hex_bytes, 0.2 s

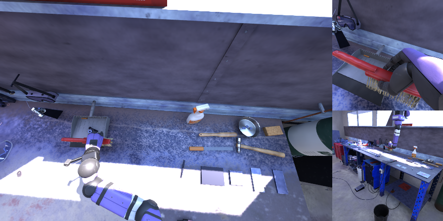R -443 699 83, -49 86 11, 1 -13 99, 30, tips 17 20 122, 23 65 123, 4 64 122, -12 62 120, -28 93 103. Base. Head 5 69. Camera 1712, 0 93 36, 100 0 0

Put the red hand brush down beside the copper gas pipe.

7478187A4800800800D7C800800800800800800800800800800800800800800800800800800800800
